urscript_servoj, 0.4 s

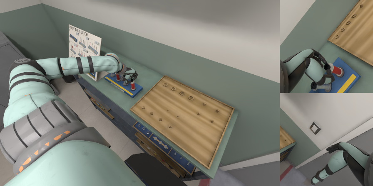R joints 104 99 -51 105 140 -117 75, 406 -351 507, 0 0 -100, 100 0 0, 81, tips 13 -10 103, 18 89 104, 3 90 105. L joints 4 87 -16 111 78 -48 39, 427 428 93, -2 0 -100, -99 12 2, 12, tips 14 -22 90, 14 -57 92, 5 -36 62. Torso joints 280. Base. Head 40 47. Camera 98 51 582, 45 44 -77, 64 -76 -6
servoj([1.8069, 1.7273, -0.8943, 1.8395, 2.4359, -2.0404, 1.3019]) # right
rq_move(0) # right
set_thumb([0.013, -0.010, 0.103]) # right
set_index([0.018, 0.089, 0.104]) # right
set_middle([0.003, 0.090, 0.105]) # right
servoj([0.0760, 1.5105, -0.2874, 1.9427, 1.3530, -0.8438, 0.6757]) # left
rq_move(217) # left
set_thumb([0.014, -0.022, 0.090]) # left
set_index([0.014, -0.057, 0.092]) # left
set_middle([0.005, -0.036, 0.062]) # left
set_torso([0.280])
set_base([0.000, 0.000, 0.0000])
set_head([0.7015, 0.8192])

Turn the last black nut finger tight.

servoj([1.8063, 1.7285, -0.8939, 1.8408, 2.4351, -2.0391, 1.3012]) # right
servoj([0.1627, 1.3834, -0.3109, 2.0702, 1.0809, -1.4030, 1.6440]) # left
rq_move(216) # left
set_index([0.014, -0.057, 0.091]) # left
set_base([0.000, 0.000, 0.0002])
